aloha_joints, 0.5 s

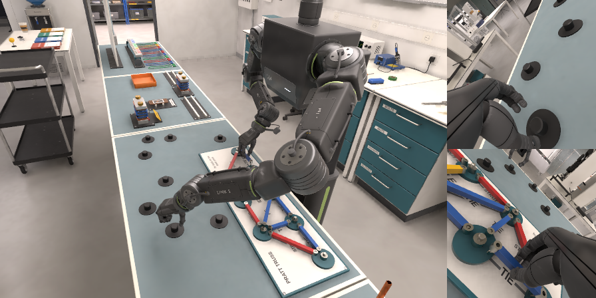R joints -22 48 -68 132 -43 -71 80, 153 -122 49, 0 0 -100, 99 11 0, 6, tips 13 34 105, 18 53 106, 3 52 106, -9 34 56, -18 33 51. L joints 59 38 -97 79 62 -24 10, 538 130 48, -1 -1 -100, -72 69 0, 43, tips 12 -11 104, 20 -67 106, 5 -67 105, -8 -34 56, -18 -33 50. Torso joints 904. Base. Camera 639 757 737, -33 -77 -55, -93 37 3
[1.031, 0.661, -1.697, 1.384, 1.084, -0.417, 0.172, 0.54, 0.012, -0.011, 0.104, 0.020, -0.067, 0.106, 0.005, -0.067, 0.105, -0.008, -0.034, 0.056, -0.018, -0.033, 0.050, -0.390, 0.844, -1.195, 2.309, -0.748, -1.233, 1.401, 0.08, 0.013, 0.034, 0.105, 0.018, 0.053, 0.106, 0.003, 0.052, 0.106, -0.009, 0.034, 0.056, -0.018, 0.033, 0.051, 0.904, 0.000, 0.000, 0.000]

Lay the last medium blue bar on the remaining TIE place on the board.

[1.030, 0.660, -1.697, 1.381, 1.084, -0.415, 0.171, 0.54, 0.012, -0.011, 0.104, 0.020, -0.067, 0.106, 0.005, -0.067, 0.105, -0.008, -0.034, 0.056, -0.018, -0.033, 0.050, -0.466, 0.793, -1.148, 2.266, -0.861, -1.228, 1.385, 0.00, 0.013, 0.055, 0.095, 0.017, 0.043, 0.103, 0.004, 0.043, 0.102, -0.009, 0.034, 0.056, -0.018, 0.033, 0.051, 0.904, 0.000, 0.000, 0.000]
